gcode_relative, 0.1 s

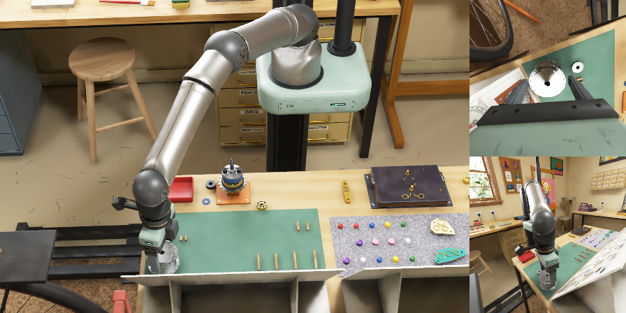R 639 -361 49, 0 0 -100, -97 26 0, 84. Base. Camera 1534 -172 1266, -70 -1 -71, 2 100 -3

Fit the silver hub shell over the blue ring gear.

G91 G1 X0.0 Y-0.1 Z0.0 A0.2 B0.0 C0.0 S67.6
